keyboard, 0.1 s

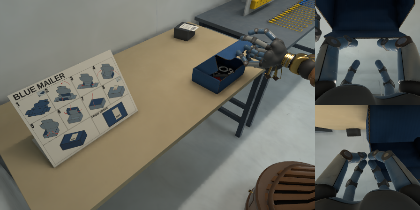R 481 621 1070, -73 20 66, -57 -72 -41, 11, tips 0 -16 178, 15 0 178, 1 15 178, -15 0 178. L 397 503 959, -71 -3 70, -51 71 -49, 77, tips 0 49 179, 49 0 179, 0 -48 179, -48 0 179. Base. Camera 748, -1 68 74, 100 1 0

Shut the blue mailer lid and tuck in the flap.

R> d3 w3 k2 l2 z3
